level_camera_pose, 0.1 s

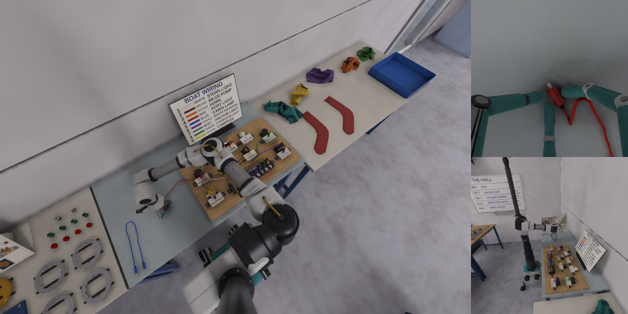R -392 1092 239, 0 100 0, -11 0 99, 18, tips 0 -11 200, 21 13 200, -9 5 200. Base. Camera 1100, 0 89 46, 100 0 0
R402773310500600500489500599018t500500500i500500500m500500500 B500500500

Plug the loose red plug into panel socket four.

R402775310500600500489500599018t500500501
